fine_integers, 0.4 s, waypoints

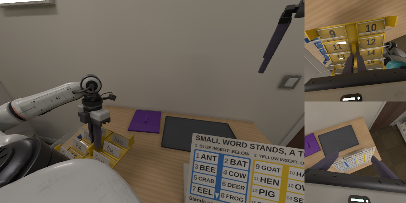R 562 36 521, 40 6 -91, 14 -99 0, 128. L 162 471 196, -20 -8 -98, 35 -94 1, 12. Base. Camera 130 69 590, 57 65 -50, 75 -66 0
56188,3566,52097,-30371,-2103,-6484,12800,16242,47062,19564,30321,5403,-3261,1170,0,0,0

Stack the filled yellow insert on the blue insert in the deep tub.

56171,3546,52082,-30370,-2114,-6488,12800,11148,51064,19622,29670,7637,-3367,1,2,-4,-5
